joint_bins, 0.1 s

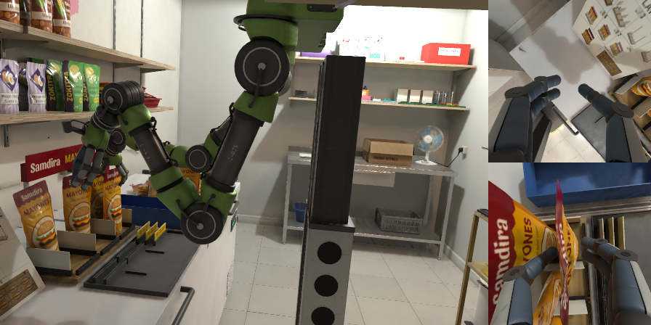R joints 11 33 72 -10 -61 162, 723 -414 1092, 0 -37 -93, -100 0 0, 35, tips 0 -26 146, 12 25 146, -12 25 146. L joints 2 12 138 17 -107 136, 512 242 1251, 26 26 -93, 71 -71 0, 26, tips 0 22 145, 12 -21 146, -12 -21 147. Torso joints 798. Base. Camera 18 1101 1477, 11 -98 -17, -99 -12 6

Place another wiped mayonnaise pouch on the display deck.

127 129 134 128 120 127 69 128 128 128 128 128 128 128 128 128 128 128 128 128 128 128 52 128 128 128 128 128 128 128 128 128 128 128 128 128
